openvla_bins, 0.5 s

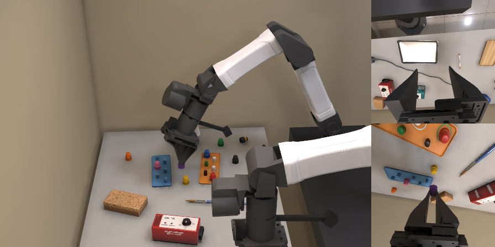R -9 105 1665, -45 82 36, 24 50 -83, 15. L 191 287 1159, 3 86 52, 2 52 -86, 75. Camera 1044, -4 -85 -52

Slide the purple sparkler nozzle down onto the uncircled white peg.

186 95 184 128 130 126 18 128 128 128 128 128 128 255
